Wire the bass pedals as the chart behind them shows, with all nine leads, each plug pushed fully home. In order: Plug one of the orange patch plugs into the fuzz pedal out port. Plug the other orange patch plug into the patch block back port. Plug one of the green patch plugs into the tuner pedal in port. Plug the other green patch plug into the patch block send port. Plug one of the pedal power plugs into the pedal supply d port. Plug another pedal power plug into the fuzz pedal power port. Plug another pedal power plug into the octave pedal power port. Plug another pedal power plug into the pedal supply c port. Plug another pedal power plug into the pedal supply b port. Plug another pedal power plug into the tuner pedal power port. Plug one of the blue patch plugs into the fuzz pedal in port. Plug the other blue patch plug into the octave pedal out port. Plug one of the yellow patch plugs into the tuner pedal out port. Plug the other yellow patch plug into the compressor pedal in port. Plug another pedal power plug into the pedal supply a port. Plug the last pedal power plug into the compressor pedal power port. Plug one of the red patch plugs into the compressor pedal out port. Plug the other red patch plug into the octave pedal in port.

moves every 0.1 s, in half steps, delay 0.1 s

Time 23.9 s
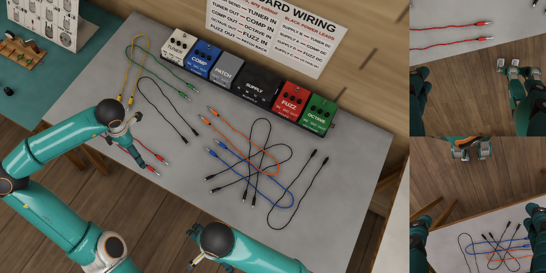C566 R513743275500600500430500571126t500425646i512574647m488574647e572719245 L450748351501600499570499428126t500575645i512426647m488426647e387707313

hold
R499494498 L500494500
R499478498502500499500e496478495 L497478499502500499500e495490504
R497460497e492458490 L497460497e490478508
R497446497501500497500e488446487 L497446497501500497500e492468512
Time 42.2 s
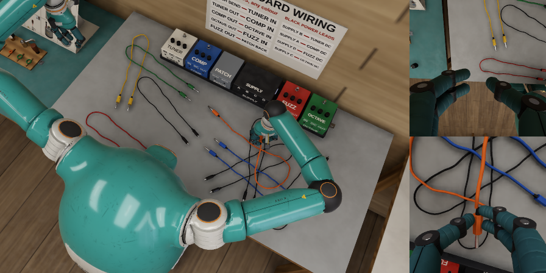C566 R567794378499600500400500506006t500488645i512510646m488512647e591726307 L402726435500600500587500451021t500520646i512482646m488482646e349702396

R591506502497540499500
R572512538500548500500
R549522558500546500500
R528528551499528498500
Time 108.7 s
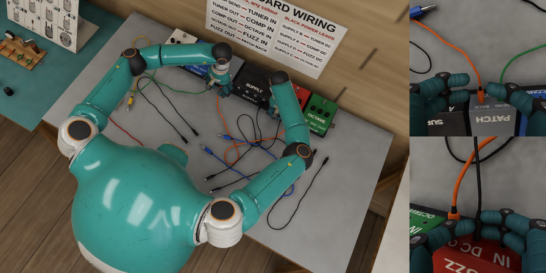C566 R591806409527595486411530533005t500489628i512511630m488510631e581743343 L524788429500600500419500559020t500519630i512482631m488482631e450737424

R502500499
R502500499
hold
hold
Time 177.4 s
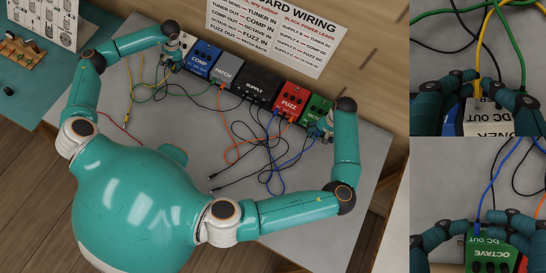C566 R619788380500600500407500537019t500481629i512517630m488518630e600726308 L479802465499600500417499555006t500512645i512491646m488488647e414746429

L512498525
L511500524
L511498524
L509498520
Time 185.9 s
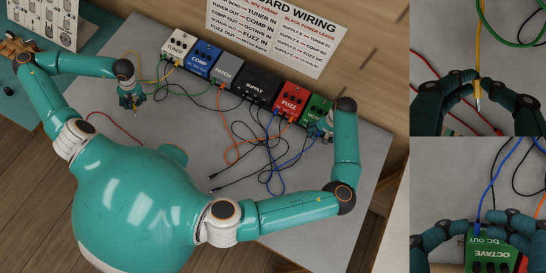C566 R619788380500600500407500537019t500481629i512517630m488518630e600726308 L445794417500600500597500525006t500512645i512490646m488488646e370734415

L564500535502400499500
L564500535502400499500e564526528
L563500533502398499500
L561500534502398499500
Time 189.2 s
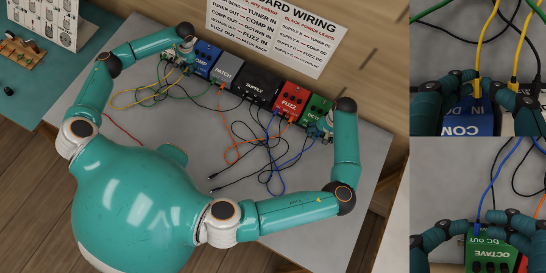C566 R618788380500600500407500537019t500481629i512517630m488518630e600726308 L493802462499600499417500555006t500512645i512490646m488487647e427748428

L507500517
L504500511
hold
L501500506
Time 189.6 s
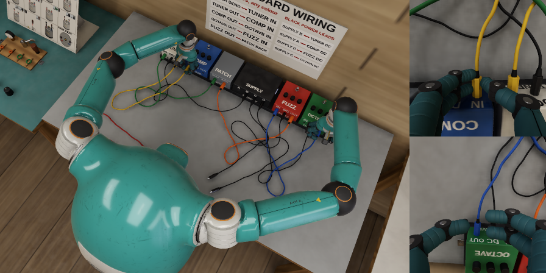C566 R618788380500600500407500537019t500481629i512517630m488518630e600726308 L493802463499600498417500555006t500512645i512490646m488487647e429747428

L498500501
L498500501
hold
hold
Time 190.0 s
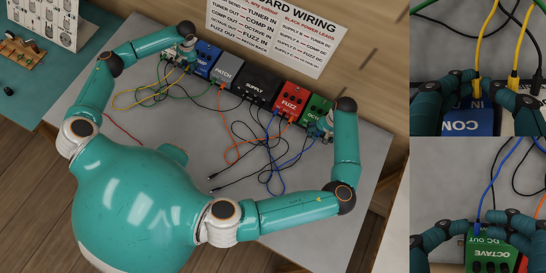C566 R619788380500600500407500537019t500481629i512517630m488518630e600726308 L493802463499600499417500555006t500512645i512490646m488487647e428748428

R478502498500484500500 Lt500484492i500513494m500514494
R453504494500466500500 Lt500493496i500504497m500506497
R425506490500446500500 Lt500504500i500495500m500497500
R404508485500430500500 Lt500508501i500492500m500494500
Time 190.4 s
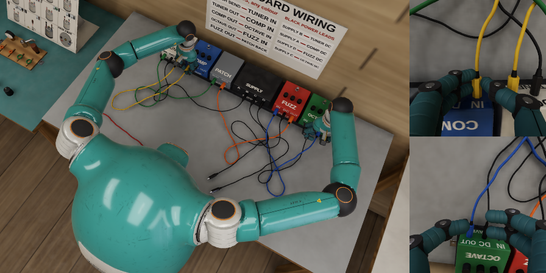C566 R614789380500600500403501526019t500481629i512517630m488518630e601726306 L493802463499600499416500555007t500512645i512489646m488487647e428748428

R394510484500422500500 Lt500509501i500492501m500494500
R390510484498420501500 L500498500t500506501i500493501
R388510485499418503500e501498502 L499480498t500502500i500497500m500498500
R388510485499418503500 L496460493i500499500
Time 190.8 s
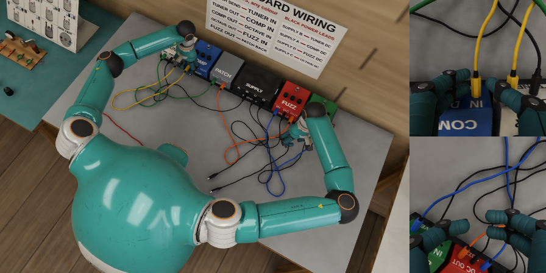C566 R592791376501600500404501471019t500481629i512517630m488518630e601726302 L493802464499600499416500555022t500520645i512481647m488481647e428748428

R390510484498420501500 L483452470i500501500m500501500
R390510484498420501500 L471458450
R387510483498418501500 L469478446500500500500
R387510483498418501500 L476492458
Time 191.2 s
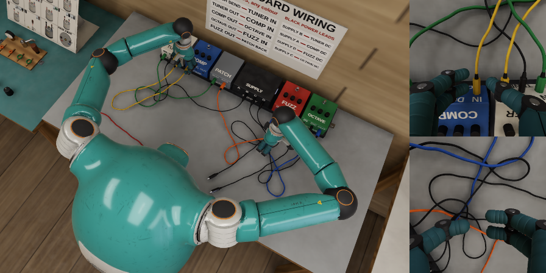C566 R568793373501600500438501421019t500481629i512517630m488518630e601728306 L490793458500600500416500555022t500520645i512481647m488481647e421745429

R390510484499420503500 L488500475
R391510486499420503500e480514562
R393510485500422500500
R397508485500426500500
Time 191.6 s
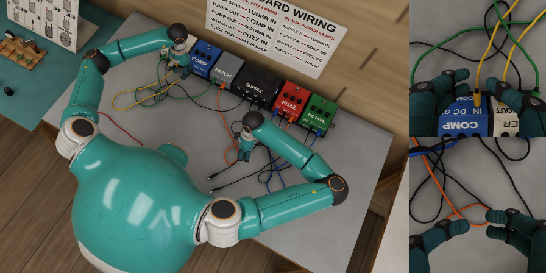C566 R544795369500600500495500400019t500481629i512517630m488518630e598732317 L487792452500600500416500555022t500520645i512481647m488481647e416746429

R420508488498442501500
R443506493498460501500
R470504496501480502500
R492500498501492502500
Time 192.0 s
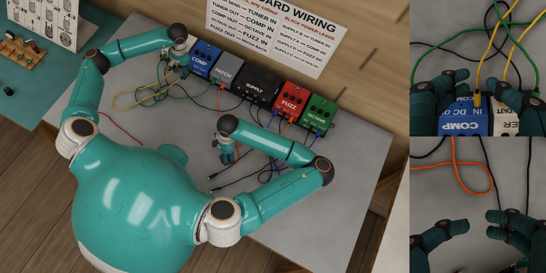C566 R527796366501600500538499408019t500481629i512517630m488518630e592735330 L487792452500600500416500555022t500520645i512481647m488481647e417746429

hold
hold
R501500502500502500500 B499500500
B490500500
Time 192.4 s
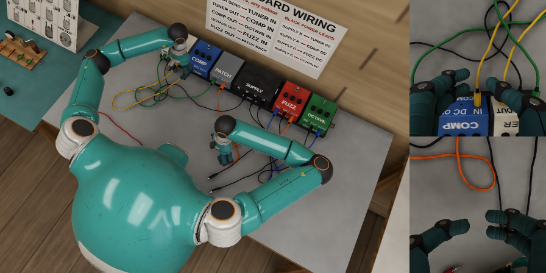C566 R526796366500600500542500409019t500481629i512517630m488518630e592735331 L487792452500600500416500555022t500520645i512481647m488481647e417746429

B475500500
L497496495502500499500 B462500501
B458500501
B466500500
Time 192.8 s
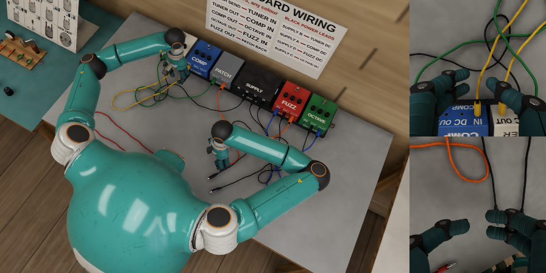C566 R521797359500600500541500409019t500481629i512517630m488518630e587735323 L483793445500600499416500555022t500520645i512481647m488481647e412746421

B483500500
hold
R505504509
hold
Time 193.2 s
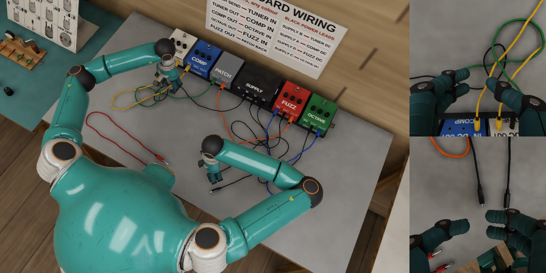C566 R516796350500600500541500409019t500481629i512517630m488518630e582735315 L477792436500600500416500555022t500520645i512481647m488481647e407746413

hold
hold
hold
hold
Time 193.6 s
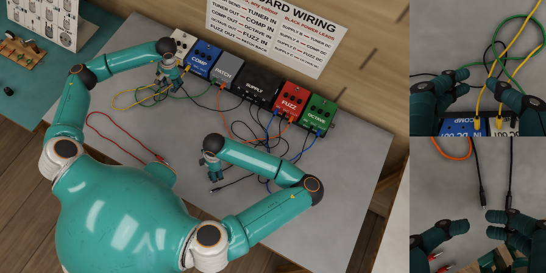C566 R516796350500600500541500409019t500481629i512517630m488518630e583735315 L478792436500600500416500555022t500520645i512481647m488481647e407746413

hold
hold
R512516498500494500500
R523534496500486500500
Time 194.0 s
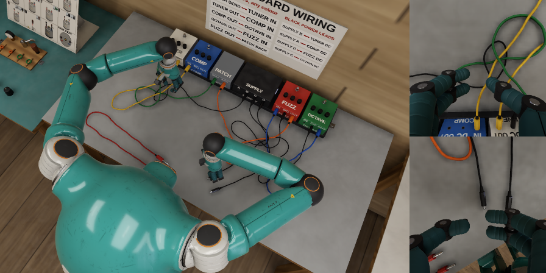C566 R517796351500600500541500409019t500481629i512517630m488518630e583735315 L478792436500600500416500555022t500520645i512481647m488481647e407746413

R525556495500486500500
R519570496500490500500
R510566497500494500500
R502552499
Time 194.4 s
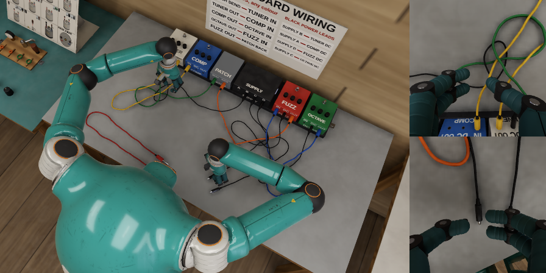C566 R521807350500600500549500413019t500481629i512517630m488518630e584740311 L478792436500600500416500555022t500520645i512481647m488481647e407746413

R502538499
R501530497
R501516497
hold
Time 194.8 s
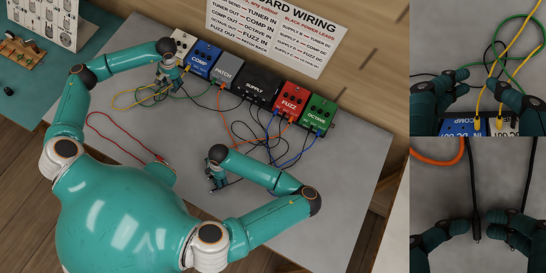C566 R521817350500600500550500413019t500481629i512517630m488518630e584746309 L478792436500600500416500555022t500520645i512481647m488481647e407746413

Ri500501501m500500501
Rt500499501
Rt500503501i500497501m500497501
Rt500504501i500496501m500496501
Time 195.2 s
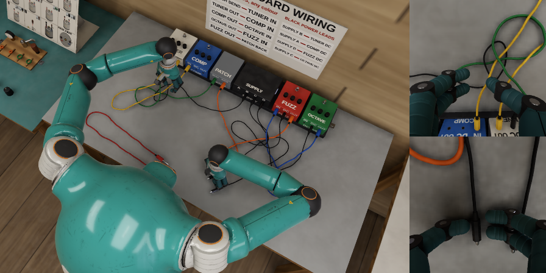C566 R521817350500600500550500413018t500482629i512517630m488518630e584746309 L478792436500600500416500555022t500520645i512481647m488481647e407746413

Rm500496501
Rt500504501i500496501m500496501
Ri500496500m500496500
R500506500t500503500i500495500m500495500
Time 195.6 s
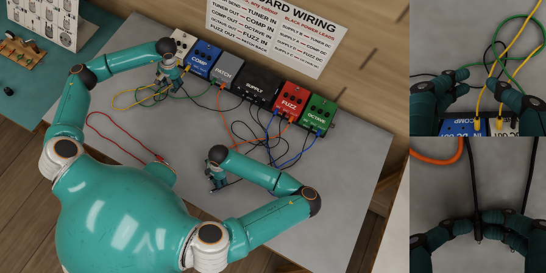C566 R521816349500600500550500413010t500486629i512513630m488513630e584746309 L478792436500600500416500555022t500520645i512481647m488481647e407746413

R500506500t500498500i500498500m500500501
Rt500501499m500499500
Rt500504497i500497498m500497498
Rt500507496i500496498m500496498
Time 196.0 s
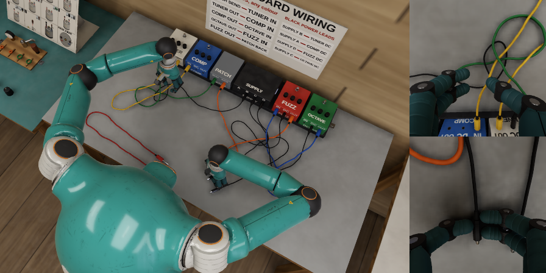C566 R521817349500600500550500413008t500486629i512511630m488511630e584746309 L478792436500600500416500555022t500520645i512481647m488481647e407746413

R500502500
R500484500i500495499m500496499
R499458503t500506498
R500428504500504500500t500503499i500496499m500497499
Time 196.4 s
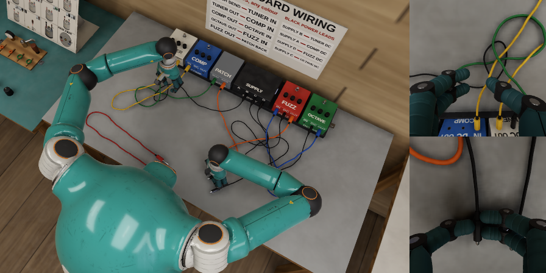C566 R522814349500600500550500413006t500488628i512511630m488511630e584745309 L478792436500600500416500555022t500520645i512481647m488481647e407746413

R500412509500516500500
R506430527503552501500t500504498m500496498
R509462545505586502500i500496498m500497499
R513486555508602502500i500495497m500496498
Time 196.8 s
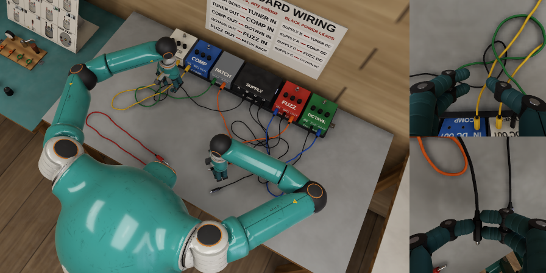C566 R522799353500600502526502403006t500488628i512511631m488511630e585737311 L478792436500600500416500555022t500520645i512481647m488481647e407746413

R515496558509606500500t500505498
R514500557508606498500t500506497m500495497
R512500558507606496500i500494497
R512500558506608494500m500494498
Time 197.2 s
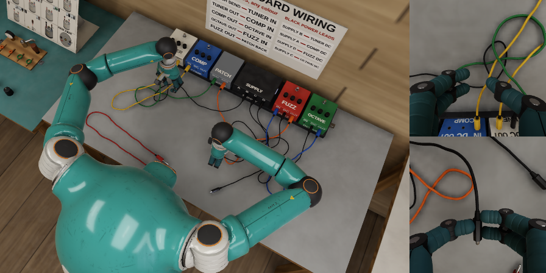C566 R525798366504600506450507414005t500488628i512511630m488511630e582738315 L478792436500600500416500555022t500520645i512481647m488481647e407746413

R512500558506608494500
R510500559506606494500
R510500559503606494500e463504548
R511500556502602492500
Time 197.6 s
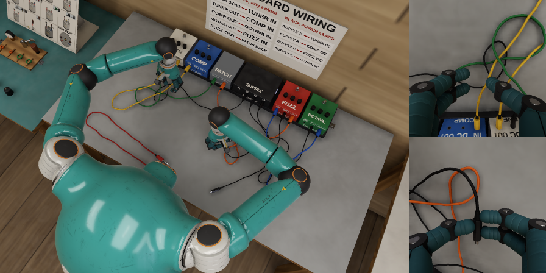C566 R528798379512599503404512476005t500488628i512510630m488510630e576741324 L478792436500600500416500555022t500520645i512481647m488481647e407746413

R512500550501594493500
R509500541502572495500
R506502527500550496500
R502500512499526498500t500505498m500495497
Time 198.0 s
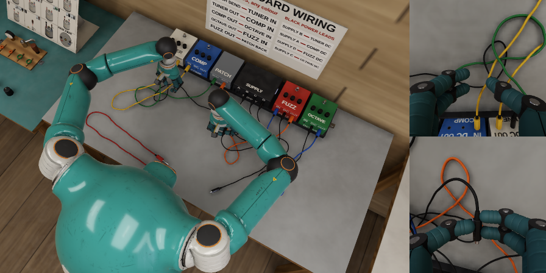C566 R530798388516599494408517535005t500488628i512510630m488510630e568742333 L478792436500600500416500555022t500520645i512481647m488481647e407746414

Rt500504499i500495498m500496498
R500500500502500499500
hold
hold
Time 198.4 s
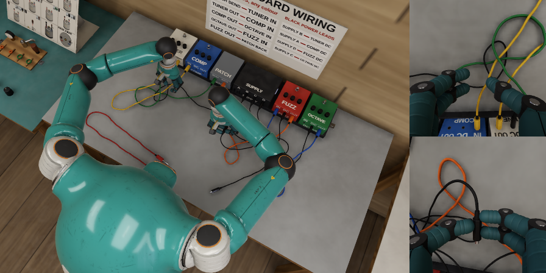C566 R530798389516598492411518542006t500487629i512510630m488510630e567742334 L478792436500600500416500555022t500520645i512481647m488481647e407746413

hold
hold
R503500501
hold
hold
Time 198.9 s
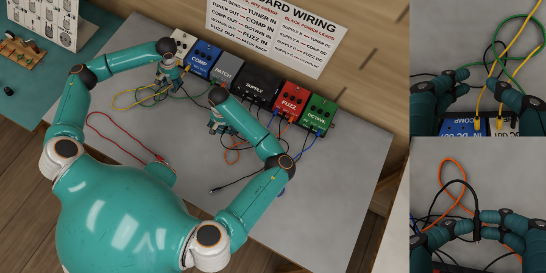C566 R530798389516598493411518542006t500487630i512510630m488510630e567742334 L478792436500600500416500555022t500520645i512481647m488481647e407746413

hold
B504502500
B515508500
B528515500
B537520500
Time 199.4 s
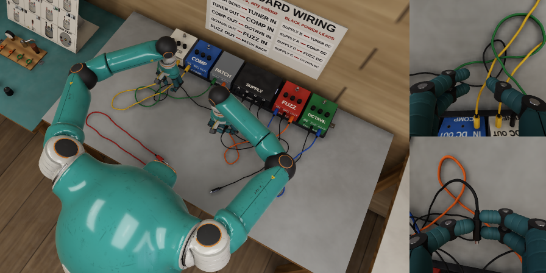C566 R531798391516598493411518542006t500487630i512510630m488510630e567742337 L478791438500600501416500555022t500520645i512481647m488481647e407746416

B538520501
B530516501
B515508500
hold
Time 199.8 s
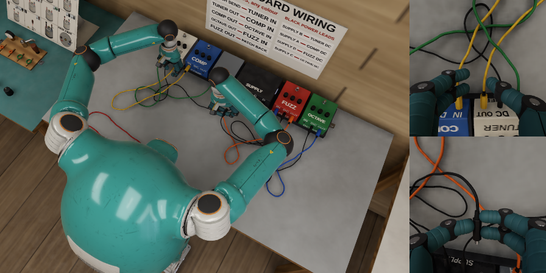C566 R531799410516598492411518542006t500487630i512510630m488510630e567742354 L478793457500600500416500555022t500520645i512481647m488481647e408746433

hold
hold
hold
hold
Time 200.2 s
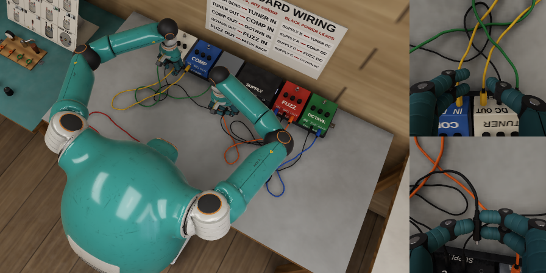C566 R531798409516598493411518542006t500487630i512510630m488510630e567742355 L478792456500600500416500555022t500520645i512481647m488481647e408746434

hold
R501498497
hold
hold
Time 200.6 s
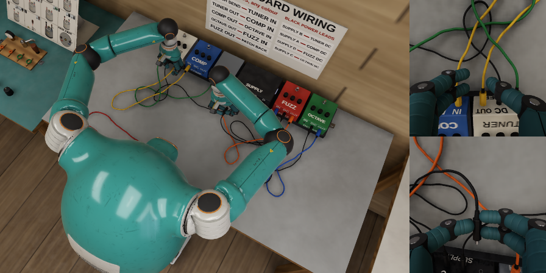C566 R531798410516598493411518542006t500487630i512510630m488510630e567742355 L478792457500600500416500555022t500520645i512481647m488481647e408746434

R510500517
R518502536
R528512553
R531522563500500500500
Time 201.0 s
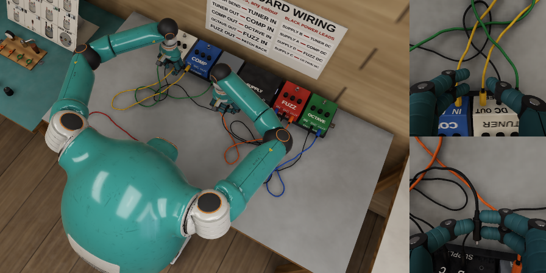C566 R533798413516598492411518542006t500487630i512510630m488510630e566742356 L478792457500600500416500555022t500520645i512481647m488481647e408746434

R527528552t500505497
R519526533t500506497i500495497
R511516515t500507496m500495497
R503506505t500505497i500496497m500497498
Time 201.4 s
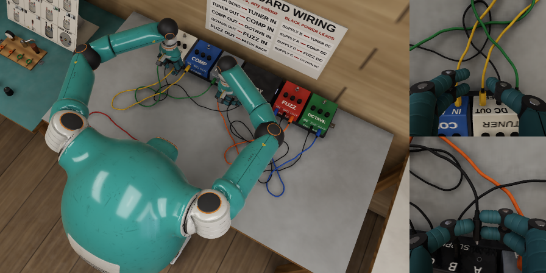C566 R539803424516598492411518542006t500487629i512510630m488510630e560743360 L478792457500600500416500555022t500520645i512481647m488481647e408746434

hold
hold
Rt500504498m500496498
hold
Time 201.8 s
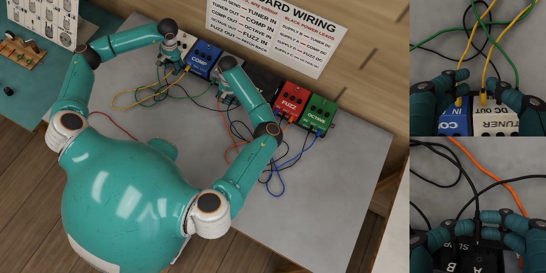C566 R539804425516598492411518542006t500488629i512510630m488511630e560743361 L478792457500600500416500555022t500520645i512481647m488481647e408746434

R504502507
R508504518
R512504530498500501500
R515504535
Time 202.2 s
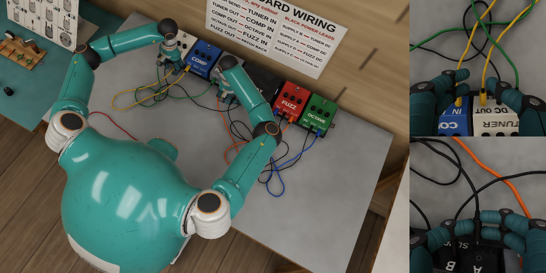C566 R540805426516598492411518542006t500488629i512510630m488511630e558743362 L478792457500600500416500555022t500520645i512481647m488481647e408746434

R516504532
R513504523499500498500
R510500517
R506498515
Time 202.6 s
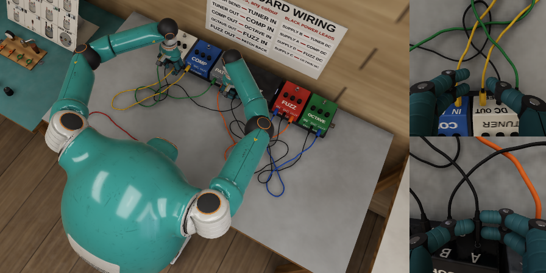C566 R543806433516598491411518542006t500488629i512510630m488511630e552742366 L478792457500600500416500555022t500520645i512481647m488481647e408746434

R508500514
R510500513t500506497i500495498m500495498
R510500513i500494497m500495497
Rt500507496
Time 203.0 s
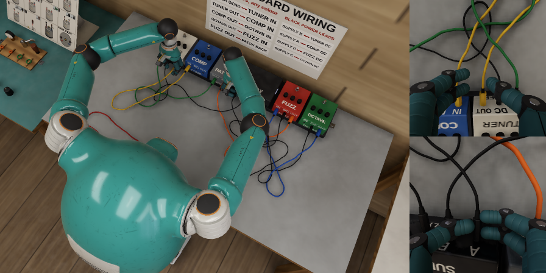C566 R544805435516598491411518542006t500488629i512511630m488511630e549742367 L478792457500600500416500555022t500520645i512481647m488481647e408746434

R502500503
R502500499
R502500499
R500500500
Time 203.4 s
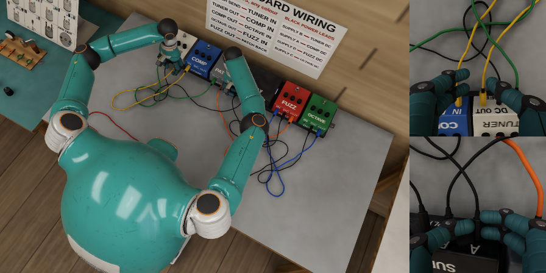C566 R544805435516598491411518542005t500488629i512511630m488510630e549742367 L478792457500600500416500555022t500520645i512481647m488481647e408746434

hold
hold
Rt500503499i500497499m500497499 L486500508
Rt500499500i500499500m500499500 L470500517
Rt500498500i500501500m500501500 L449500528
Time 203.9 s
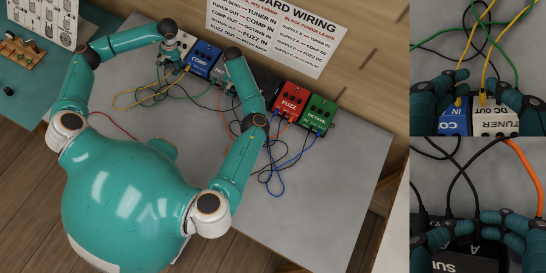C566 R544805435516598491411518542005t500488629i512510630m488511630e550742367 L477792457500600500416500555022t500520645i512481647m488481647e407746434

Rt500497500i500503500m500503500 L436500536
Rt500497500i500504500m500504500 L430500539
R502498499t500495500i500506500m500506500 L433500536
R501482497t500497500 L447500528
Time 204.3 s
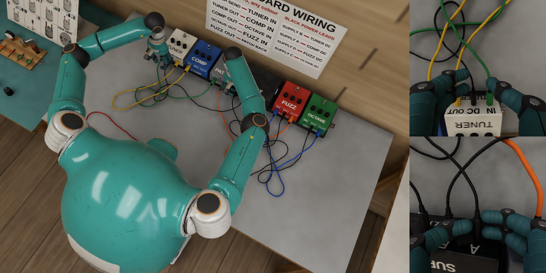C566 R544805435516598491411518542011t500484630i512513630m488513630e550742367 L465792465500600500416500555022t500520645i512481647m488481647e397745433

R498464492501496502500 L463498521
R497460470501476502500 L481498511
R499468445500454504500e576486452
R502480423500438504500
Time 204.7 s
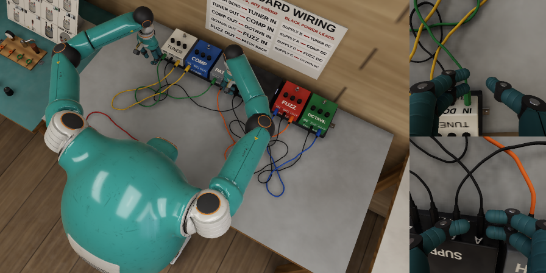C566 R544799433516598493408518535019t500481629i512517630m488518630e555739365 L456792469500600500416500555022t500520645i512481647m488481647e391743432

R503490407499424507500
R500498399498416508500
R501500396498412508500
R502502393497408506500
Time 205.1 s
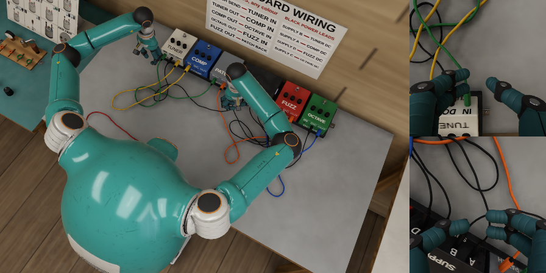C566 R544797414514599502402514484019t500481629i512518630m488518631e574739348 L456792469500600500416500555022t500520645i512481647m488481647e391743432

R502502393495408507500
R503500395492410507500
R503500395491410505500
R501502396491410505500
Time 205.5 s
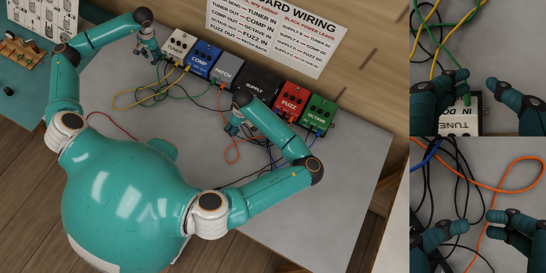C566 R544797392506600506433509426019t500481629i512518630m488518631e587737329 L456792469500600500416500555022t500520645i512481647m488481647e391743432

R501500396493410504500e526470416
R500500399492412502500
R501500401491414500500
R502500418493426499500
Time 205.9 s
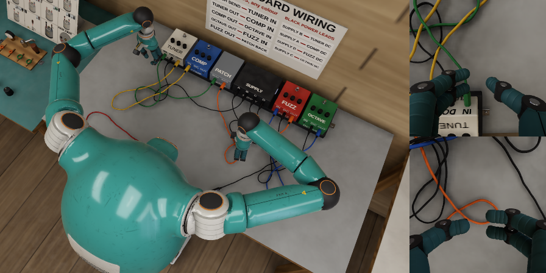C566 R544797369501600504493504400019t500481629i512518630m488518631e593731310 L456792469500600500416500555022t500520645i512481647m488481647e391744432

R501500440493446499500
R500500463496468500500
R501500486498486501500
hold
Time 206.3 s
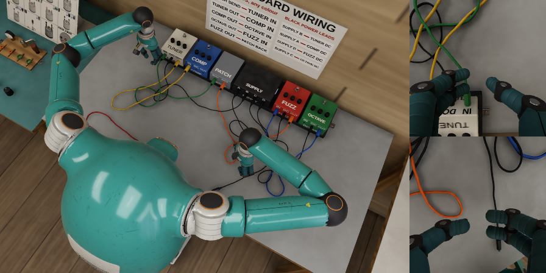C566 R545797355500600500535500406019t500481629i512518630m488518631e594727300 L456792469500600500416500555022t500520645i512481647m488481647e391743432

hold
R500500500
B496501500
B484506500
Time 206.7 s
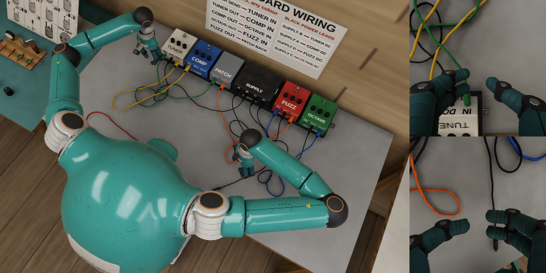C566 R545797355500600500536500407019t500481629i512518630m488518631e594727299 L456792469500600500416500555022t500520645i512481647m488481647e391743432

B470512500
B458516501
R493496495 L493496495 B452518501
B455517501
